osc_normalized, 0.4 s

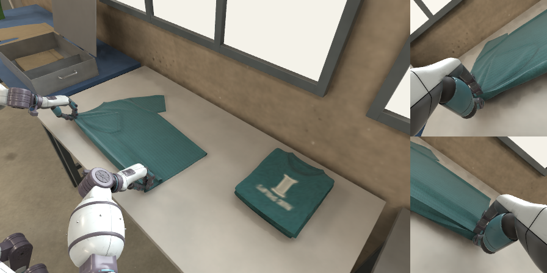R 628 -298 830, 24 -1 -97, 97 -4 24, 0, tips 22 52 152, 29 72 155, 6 68 153. L 653 314 835, 25 -1 -97, -97 3 -25, 0, tips 23 -52 150, 29 -72 154, 5 -71 153. Base. Camera 294 -903 1709, 56 48 -68, 67 -74 3

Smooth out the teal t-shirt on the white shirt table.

[0.000, 0.000, 0.000, 0.000, 0.000, 0.000, 0.79, 0.001, -0.023, 0.000, 0.000, 0.013, 0.001, -0.001, 0.016, 0.007, 0.000, 0.000, 0.000, 0.000, 0.000, 0.000, 0.80, -0.022, 0.189, 0.070, 0.002, -0.114, 0.041, 0.001, -0.062, 0.028, 0.000, 0.000, 0.000]
